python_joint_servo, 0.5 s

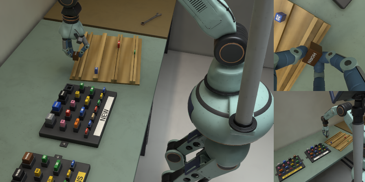R joints 0 33 84 0 54 -9, 558 -1 101, 2 0 -100, 99 15 2, 11, tips 0 -29 145, 5 2 146, -5 2 146. Torso joints 273. Base. Camera 150 1034 864, 10 -75 -65, -98 -19 7
arm.servo_j([0.002, 0.571, 1.464, -0.003, 0.944, -0.154])
arm.gripper.move(0.011)
arm.move_thumb(0.000, -0.029, 0.145)
arm.move_index(0.005, 0.002, 0.146)
arm.move_middle(-0.005, 0.002, 0.146)
torso.move(0.273)
base.move(0.000, 0.000, 0.000)

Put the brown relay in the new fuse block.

arm.servo_j([-0.205, 0.576, 1.479, -0.039, 0.925, 0.216])
arm.gripper.move(0.030)
arm.move_thumb(0.000, 0.000, 0.130)
arm.move_index(-0.029, -0.017, 0.111)
arm.move_middle(0.030, -0.018, 0.111)
